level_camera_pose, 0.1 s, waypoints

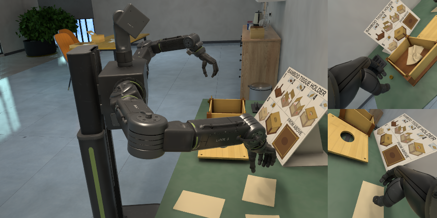R 274 525 772, 0 100 1, 71 0 71, 38, tips 12 14 104, 18 65 105, 3 65 106, -11 65 102, -23 67 92. L 218 386 1421, 0 100 -1, -93 0 36, 20, tips 12 -23 104, 18 -55 106, 3 -56 106, -11 -56 102, -23 -58 92. Base. Camera 592, -2 37 93, 100 6 0
R568631443500600501571500571038t500500500i500500500m500500500r500500500l500500500 L554597605500600499407500536020t500500500i500500500m500500500r500500500l500500500 B500500500

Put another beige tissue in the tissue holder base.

R568638434500600500569500572038l500499500 L555597605500600499407500536019t500500501i500501500
